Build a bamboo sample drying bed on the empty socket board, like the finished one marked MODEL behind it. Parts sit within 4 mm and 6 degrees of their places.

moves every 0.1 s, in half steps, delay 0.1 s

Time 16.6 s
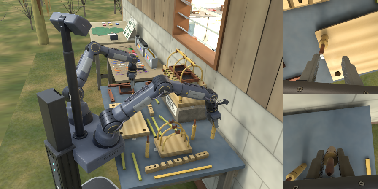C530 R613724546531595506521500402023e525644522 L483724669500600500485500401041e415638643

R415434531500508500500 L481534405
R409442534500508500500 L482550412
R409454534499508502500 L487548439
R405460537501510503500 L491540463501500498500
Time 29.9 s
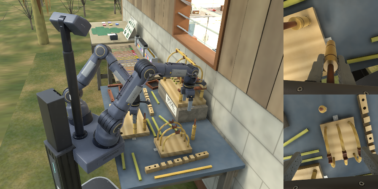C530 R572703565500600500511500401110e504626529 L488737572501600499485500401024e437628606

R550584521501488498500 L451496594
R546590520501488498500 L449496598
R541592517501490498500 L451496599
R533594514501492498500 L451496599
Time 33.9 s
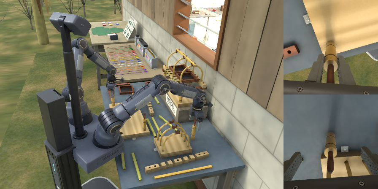C530 R590745572500600500524500403110e525653541 L443746666501600500485500401024e393631641

L498510499
L499510497
L499510497
L498508499
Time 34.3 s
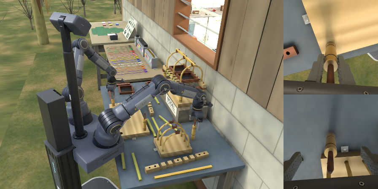C530 R590745572500600500524500403110e525653541 L442748666501600500485500401024e394632642

L498506499
hold
hold
R498508499499500497460 L498502499500500500517
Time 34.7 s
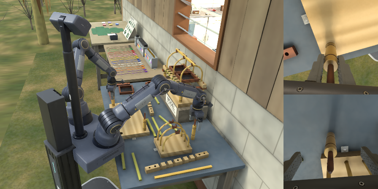C530 R590745572500600500524500403110e525653541 L442750666501600500485500401024e395632642

R498516499499500497460
R498522499500500500460
R498522499
R498520499
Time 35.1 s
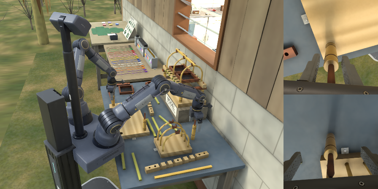C530 R590748572501600500524500403110e526654542 L442750666501600500485500401041e395633643

R498516499500500500460
R498510499500500500460
hold
hold
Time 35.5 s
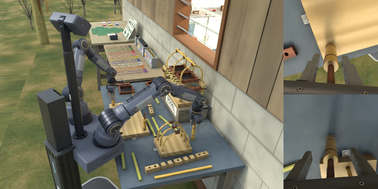C530 R590752572500600500524500403070e527656543 L442750666501600500485500401041e395633643

R498498499500500500460
R498498499500500500460
R498498499500500500470
hold
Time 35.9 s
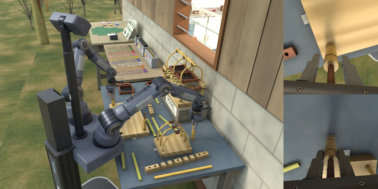C530 R590752572500600500524500403024e527656543 L442750666501600500485500401041e395633643

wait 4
L501498498
hold
hold
hold
R499474497 L497476496
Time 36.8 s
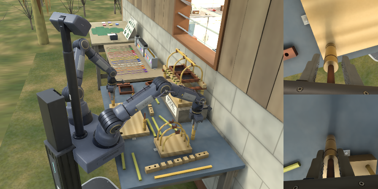C530 R590752572500600500524500403023e527656543 L443750666501600500485500401041e395633643

R498448499 L496448498
R494420499 L497418501500498500500
R490404498 L496402505500494500500
R483394499 L496400509500484500500
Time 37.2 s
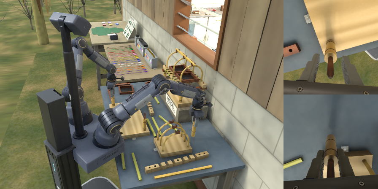C530 R589742572500600500524500403023e524651541 L442740666501600500486500401041e391628638

R476394500 L494410517500474500500
R462398500 L495436524500466500500
R451406501 L493464528500464500500
R435414502 L493486530500462500500
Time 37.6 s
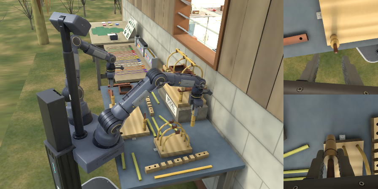C530 R585720572500600500524500403023e517640538 L442722670501600501503501400041e386623631

R421426503 L491500529500462500500
R409446501500500500500 L492512527500462500500
R400462501 L493518530500462500500
R395480503 L493524528502462501500
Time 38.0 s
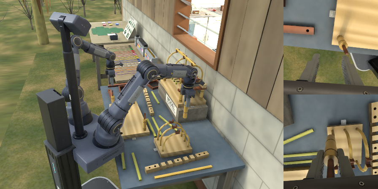C530 R569705573501600500524500403023e505627531 L440721676501600500530500405041e387624632

R393494502 L493528528502462501500
R394506501 L493530528500464500500
R395514503 L493534528500464500500
R395522503 L492536527500462500500
